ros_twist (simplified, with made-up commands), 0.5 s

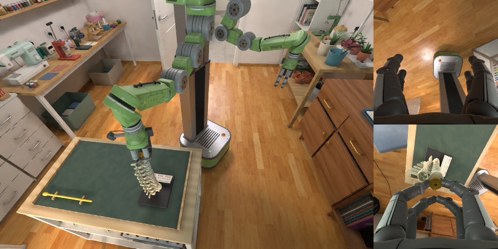R 245 -784 352, 0 0 -100, -73 68 1, 18, tips 18 -17 146, 18 17 146, -18 7 142, -18 -5 142. L 469 195 240, 0 0 -100, 0 -100 0, 126, tips 18 74 147, 18 -74 147, -18 -74 147, -18 74 147. Base. Camera 612 -943 877, -46 51 -72, 78 63 -6

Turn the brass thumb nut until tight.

right_twist: {linear: {x: 0.009, y: -0.031, z: 0.001}, angular: {x: -0.01, y: -0.01, z: -1.92}}
right_gripper: {position: 0.003}
right_thumb: {thumb_x: 0.000, thumb_y: 0.000, thumb_z: 0.000}
right_index: {index_x: 0.000, index_y: -0.003, index_z: -0.002}
right_middle: {middle_x: 0.000, middle_y: 0.000, middle_z: 0.000}
right_ring: {ring_x: 0.000, ring_y: 0.000, ring_z: 0.000}
left_twist: {linear: {x: 0.000, y: 0.000, z: 0.000}, angular: {x: 0.00, y: 0.00, z: 0.00}}
left_gripper: {position: 0.126}
left_thumb: {thumb_x: 0.000, thumb_y: 0.000, thumb_z: 0.000}
left_index: {index_x: 0.000, index_y: 0.000, index_z: 0.000}
left_middle: {middle_x: 0.000, middle_y: 0.000, middle_z: 0.000}
left_ring: {ring_x: 0.000, ring_y: 0.000, ring_z: 0.000}
cmd_vel: {linear: {x: 0.000, y: 0.000}, angular: {z: 0.000}}
